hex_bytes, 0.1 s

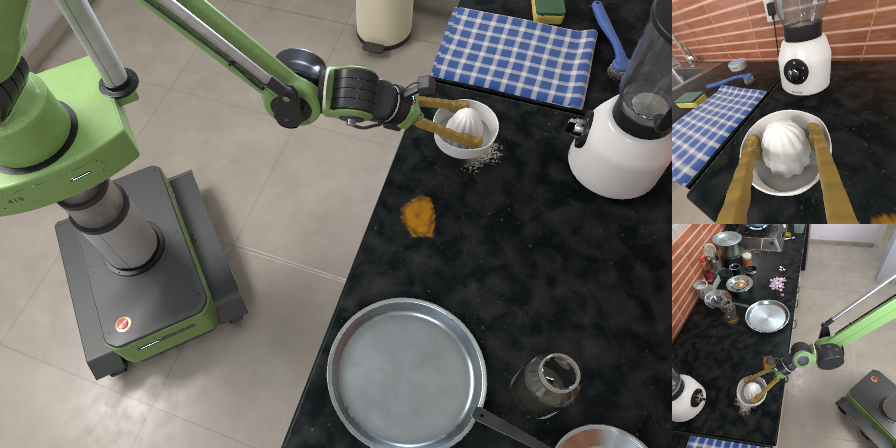R 202 840 674, 83 54 15, 18 0 -98, 71. Camera 1768, -5 87 48, 100 6 0

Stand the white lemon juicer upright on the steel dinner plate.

8058048078008008006EF
